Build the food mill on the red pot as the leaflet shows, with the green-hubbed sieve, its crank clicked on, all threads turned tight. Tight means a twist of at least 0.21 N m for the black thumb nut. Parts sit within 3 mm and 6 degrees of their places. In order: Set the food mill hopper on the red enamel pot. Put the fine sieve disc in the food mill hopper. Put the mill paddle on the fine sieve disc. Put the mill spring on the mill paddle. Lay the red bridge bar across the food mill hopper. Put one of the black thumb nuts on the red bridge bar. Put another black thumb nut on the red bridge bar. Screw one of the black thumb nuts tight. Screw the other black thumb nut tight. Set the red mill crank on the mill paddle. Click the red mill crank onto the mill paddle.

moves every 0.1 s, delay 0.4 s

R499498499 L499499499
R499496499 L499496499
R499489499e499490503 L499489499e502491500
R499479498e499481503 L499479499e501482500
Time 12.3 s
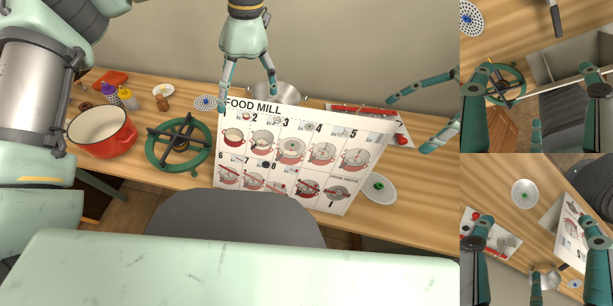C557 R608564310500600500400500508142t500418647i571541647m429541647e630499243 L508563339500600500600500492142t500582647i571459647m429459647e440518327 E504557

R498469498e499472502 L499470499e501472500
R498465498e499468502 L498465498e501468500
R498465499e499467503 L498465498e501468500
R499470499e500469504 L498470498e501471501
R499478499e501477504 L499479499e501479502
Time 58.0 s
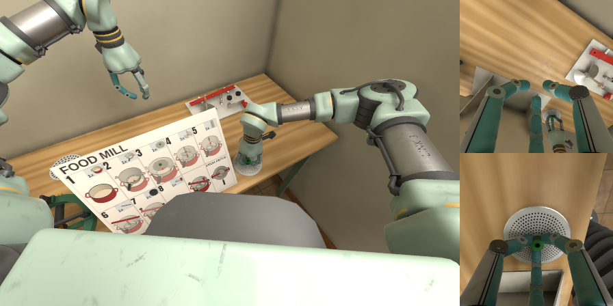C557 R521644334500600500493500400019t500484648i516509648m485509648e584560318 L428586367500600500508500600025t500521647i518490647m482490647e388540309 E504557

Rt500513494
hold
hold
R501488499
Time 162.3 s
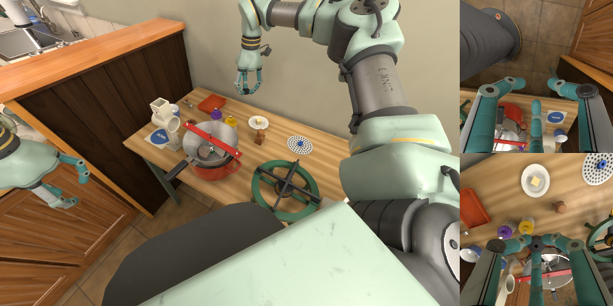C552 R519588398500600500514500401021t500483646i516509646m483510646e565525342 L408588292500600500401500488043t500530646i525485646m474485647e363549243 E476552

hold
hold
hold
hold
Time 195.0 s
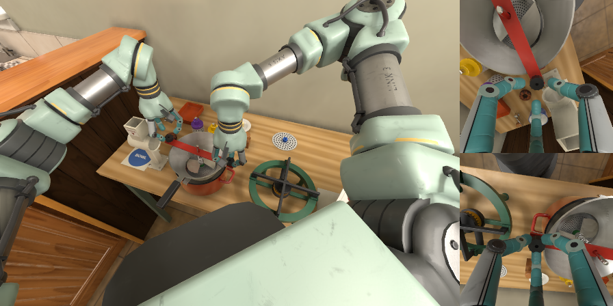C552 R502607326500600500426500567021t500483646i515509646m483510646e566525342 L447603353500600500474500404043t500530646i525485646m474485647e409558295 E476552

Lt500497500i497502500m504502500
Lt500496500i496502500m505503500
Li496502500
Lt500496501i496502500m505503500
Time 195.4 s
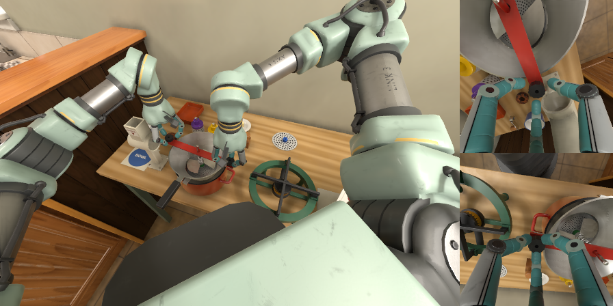C552 R502607326500600500426500567021t500483646i515509646m483510646e566525342 L447607352500600500476500403043t500530646i525485646m474485647e409561294 E476552

Lt500496501i496502500m505503500
Lt500496500i496502500m505503500
Lt500494500i496502500m505503500
Lt500494500i496503500m501501500
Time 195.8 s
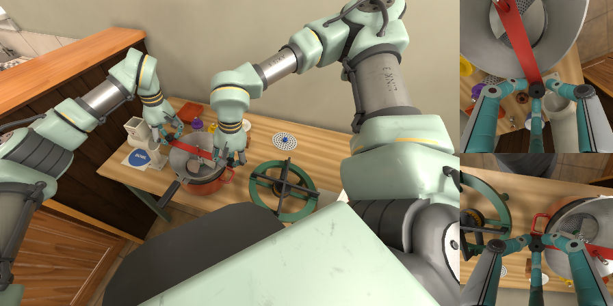C552 R502607326500600500426500567021t500483646i515509646m483510646e566525342 L447607352499600500476500403034t500526646i521487646m479488647e409561294 E476552

Lt500499500i496503500
Lt500498499i499501500m503502499
Lt500494497i495503497m509505496
Lt500490496i491506495m513508494
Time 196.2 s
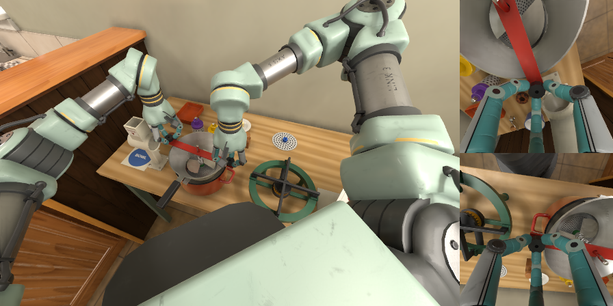C552 R502607326500600500426500567021t500483647i515509646m483510646e566525342 L447607352499600500476500403024t500520648i517490647m483490648e409561294 E476552

Lm512507494
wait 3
Rt499509496i488496494
hold
hold
R500499499500523500500 L501498498500525499500
R499499499500547500500 L501498498500550499500
R499500499501567500500 L501498498500571500500
R499500499501575500500 L501499498500580500500t500491496i490506495m512507494
R499500499501578500500 L501499498500583500500t500490495i489507494m514507493
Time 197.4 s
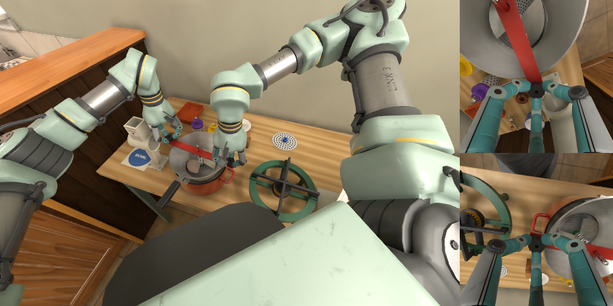C552 R502607325500600500426500567021t500483646i515509646m483510646e566525342 L447607352499600500476500403022t500520647i516491646m484491647e409561294 E476552

R499500499500579500500 L501499498500584500500t500488495i488508493m515508492
R500500500500579500500e501514502 L500498497500585500500m516508492e499486500
R500499500500579500500 L500498497500585500500
R500500500501579500500 L500498497500585500500
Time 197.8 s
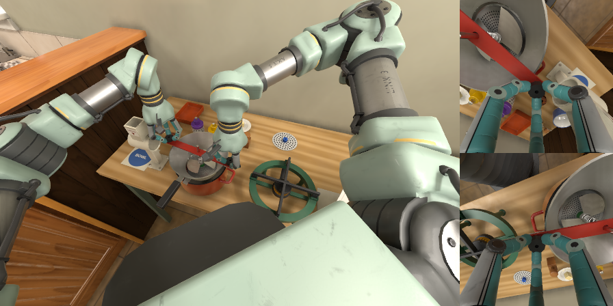C552 R502607325500600500482500598021t500483646i516509646m483510646e567529343 L447607352500600500419500441022t500520647i515490646m484491647e408555294 E476552

R501499499501580500500 L499499497500584500500
R501500499501580500500 L499498498500584500500
R501500499500580500500 L499499498500584500500
R501500499500579500500t499509496m514490492 L499498498500585500500
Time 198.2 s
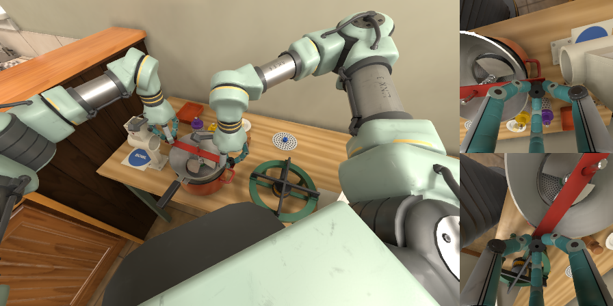C552 R502607326500600499560500580021t500483646i516509646m483511646e568533343 L447607352500600500403500526021t500520647i515490646m484491647e407550294 E476552

R501500499500579500500 L499499498500585500500
R501500498500579500500 L499498498500585500500
R501500498500579500500t499509496i487497495m513491493 L499499499500585500500e504491501
R501500498500579500500 L499498499500585500500
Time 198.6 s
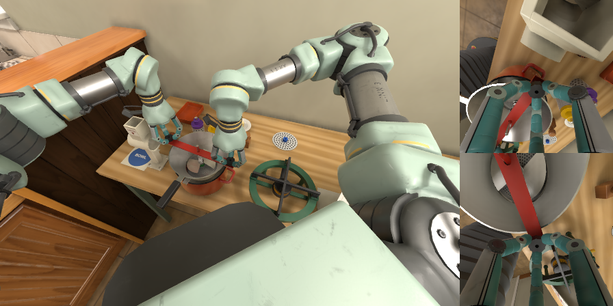C552 R502607326500600500600500508021t500483646i516509646m483511646e569538344 L447607352500600500459500591021t500519647i516490646m484491647e407545294 E476552

R501500498500580500500 L499499499500585500500
R501500498500580500500 L498498499500584500500
R501500497500580500500 L498499499500584500500
R500500497500579500500 L499499499500584500500
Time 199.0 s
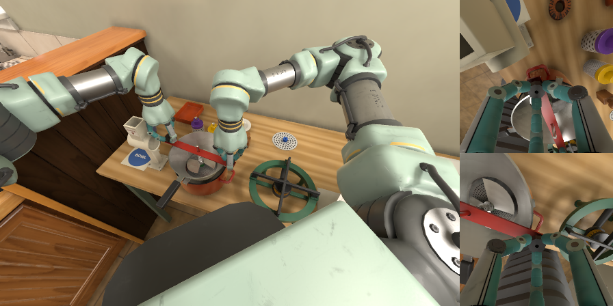C552 R502607326499600500573500432021t500483646i516509646m483510646e570544344 L447607352500600500546500589021t500519647i516490646m484491647e407541294 E476552

R500500497500579500500 L499499499500585500500
R499500497499579500500 L499499499500585500500
R499500497499579500500t499507497i490498496m510493495 L499499499500585500500t500491496i491507495m512505494e504497502
R499500497499579500500t500502499i497499499m503498499 L500499499500585500500t500497499i497502499m504502499
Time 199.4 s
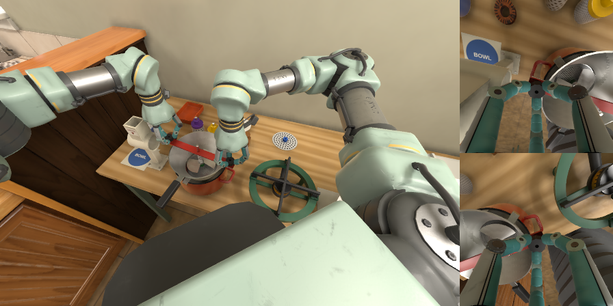C552 R502607326499600500498500400021t500483646i516509646m483510646e570550345 L447606352500600500598500521021t500519647i515490646m484491647e408538294 E476552

R499500497500576500500t500499500i501500500m499500500 L500499499500581500500t500501500i501500500m499500500
R499500498500559499500t500498500i502501500m498501500 L500499499500563500500t500502500i502499500m498499500
R499500498500535499500t500497500i502502500m497501500 Lt500503500i503499500m497498500
R499499499500496500500t500496500i503503500m497502500 L500499499500498500500t500504500i504498500m497497500
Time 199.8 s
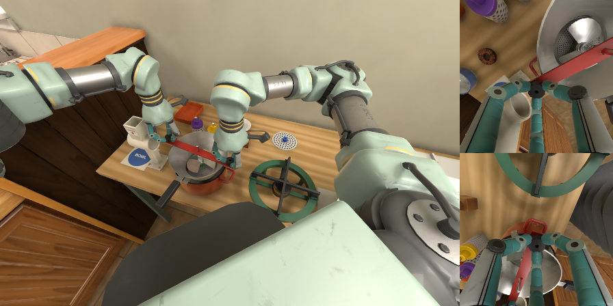C552 R502607326499600500425500434021t500483646i516509646m483510646e569557345 L447607352499600500577500437022t500519647i516490646m484491647e409536294 E476552

R499498499500462500500t500494500i504504500m496502500 L500498498500463500500t500504500i505498500m496497500
R499498499500438500500 L500498498500437500500i503499500
R500498499500426500500i502501500m499500500 L500498498500426500500
R500498499500422500500 L499499498501422500500i501500500
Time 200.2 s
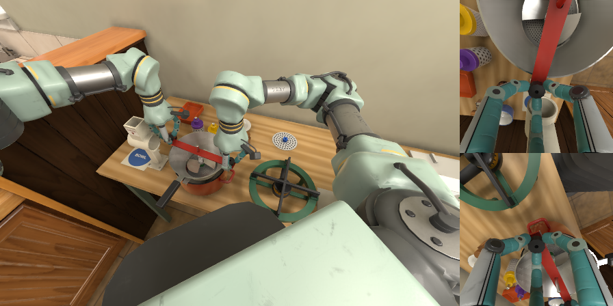C552 R502607326500600500401500487027t500480647i519510646m480512646e568561344 L447607353499600500525500403028t500523647i518489646m481490647e409535294 E476552

R499498499500421500500 L499499498501421500500e498512501
R499498498500420500500 L499499498501420500500
R499498498500420500500 L500498498500420500500
R500498498500420500500 L500499498500420500500
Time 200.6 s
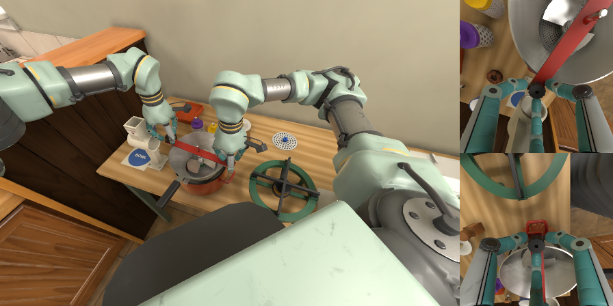C552 R502607326500600500425500433036t500474647i522513646m477513646e569555345 L447607353499600500575500434035t500526647i522487646m478487647e409536294 E476552

R500498499500420500500 L499498498500420500500
R500498499500420500500 L500498498501420500500
R499499499500420500500 L499499498501420500500
R499499498500421500500 L500499498500420500500
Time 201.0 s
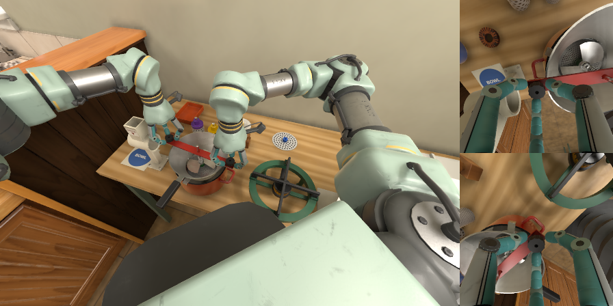C552 R502607326500600500500500400035t500474647i522513646m478513646e569548345 L447607353499600500599501512035t500526647i522487646m478487647e408539294 E476552

R499499498500421500500 L499499498500420500500e500514501
R500498499500421500500 L499498498500420500500
R500498499500420500500 L499499498500420500500
R500498499500420500500 L500498498500420500500
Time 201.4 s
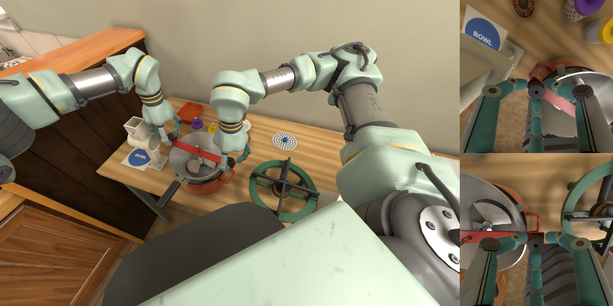C552 R502607326500600500575500434035t500474647i522513646m478513646e569542345 L447607352500600500557500582035t500526647i522487646m478487647e408542294 E476552

R499498499500420500500 L500498498500420500500
R499498498500420500500 L500499498500420500500e500517500
R499498498500420500500 L500498498500420500500
R499498499500420500500 L500499498500420500500
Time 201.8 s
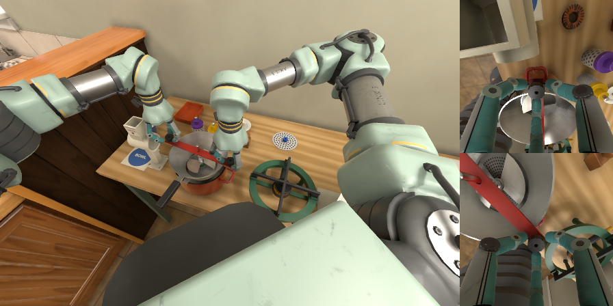C552 R502607326500600500599500511035t500474647i522513646m478513646e569537344 L447606352500600500477500597035t500526647i522487646m478487647e407545294 E476552

R500499499500420500500 L500499498500420500500
R500498499500420500500 L500499498500420500500
R500498499500420500500 L500499498500420500500
R500498498500420500500 L500499498500420500500
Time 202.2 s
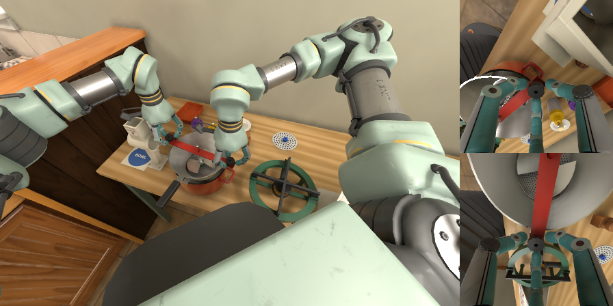C552 R502607326500600500558500582035t500474647i522513646m478513646e568532343 L447606352501600500412501547035t500526647i522487646m478487647e407550294 E476552

R499499499500420500500t500504500i497498500m503498500 L500498498500420500500t500495499i497502500m505503499e506520502
R499499499500420500500t500505500i496498500 L500498498500420500500t500494499i496502500
R499498499500425500500t500505500m503498500 L499499498500425500500t500494500i496502500m505503500
R500498499500447499500t500505500i496498500m503498500 L499499498500447500500t500496500i496502500m504502500
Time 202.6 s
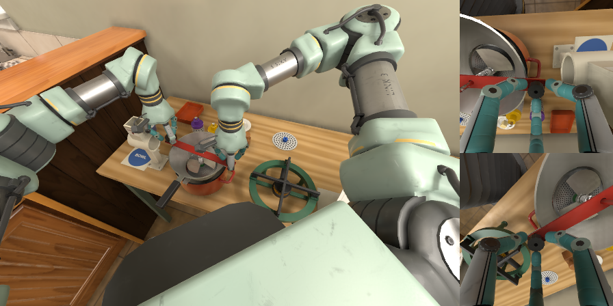C552 R502606326500600500477500597035t500474647i522513646m478513646e567527342 L447606352501600500406501466035t500526647i522487646m478487647e407554294 E476552

R500498498500472500500t500505500i496498500m503498500 L499499498500472500500t500496500i496502500m504502500
Rt500500499i498499500m504498500 Lt500499500i496503500m500500499
Rt500499499i501500500 Lt500496498i495503497m505504497
R499499499t500505498i497498498m502499499 Lt500493497i491505495m510507495
